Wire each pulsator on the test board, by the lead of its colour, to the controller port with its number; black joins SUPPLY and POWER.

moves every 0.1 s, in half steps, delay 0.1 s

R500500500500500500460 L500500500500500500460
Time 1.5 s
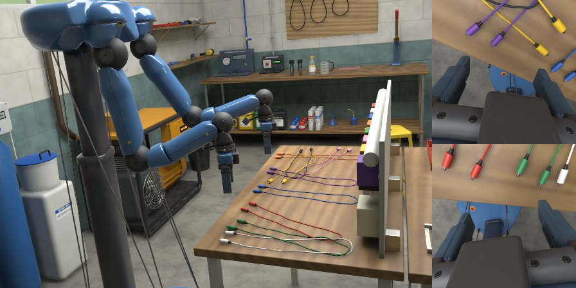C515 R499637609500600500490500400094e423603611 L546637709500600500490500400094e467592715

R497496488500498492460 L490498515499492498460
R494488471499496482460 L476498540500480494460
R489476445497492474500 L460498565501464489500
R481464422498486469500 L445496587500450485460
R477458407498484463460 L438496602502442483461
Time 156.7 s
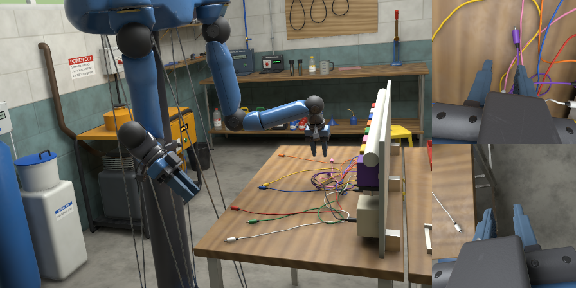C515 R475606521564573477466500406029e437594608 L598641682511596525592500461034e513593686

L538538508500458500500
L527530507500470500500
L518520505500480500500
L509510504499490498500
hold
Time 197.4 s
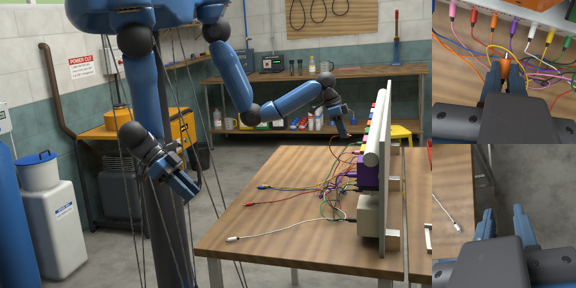C515 R475606521564573477466500406029e437594608 L620618666526596490465500406014e529590684

L522502488500504500500
L507500496
hold
hold
hold
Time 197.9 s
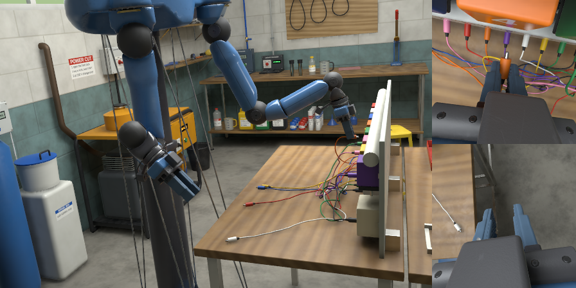C515 R475606521564573477466500406029e437594608 L624618664526596490461500408014e535588683

hold
L516498506
L531496508499500502500
L532496502
L528498495
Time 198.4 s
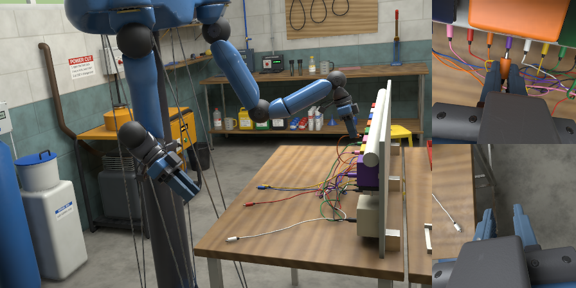C515 R475606520564573477466500406029e437594608 L628618664525596489462500408014e538586683

L521500492
L516500491
L518498491
L522498490
L526498489
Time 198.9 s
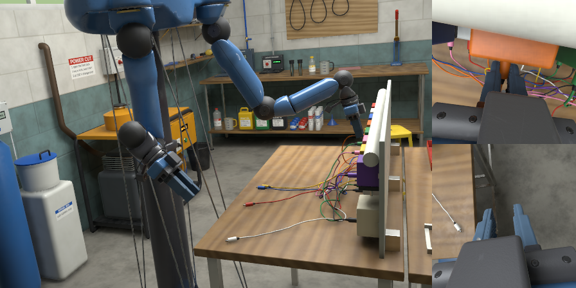C515 R475606521564573477466500406029e437594608 L633618663524597490462499408014e543584682

L532498487
hold
hold
L510500497
L499500502
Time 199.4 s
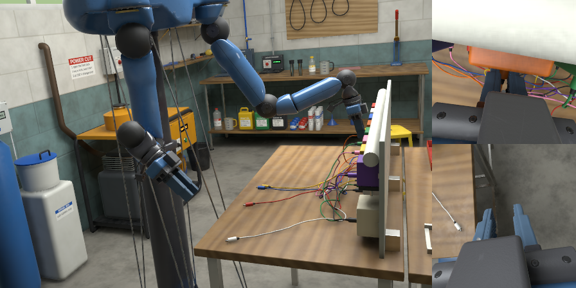C515 R474606521564573477466500406029e437594608 L635618662522597490462499408014e546582681

L497500503
hold
hold
hold
L498498501500500500514
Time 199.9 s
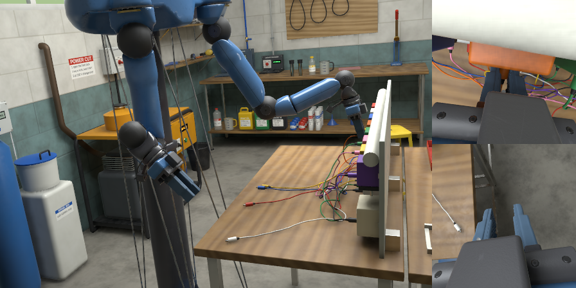C515 R475606520564573477466500406029e437594608 L635618662525596489462500408014e544583681

hold
hold
hold
hold
hold
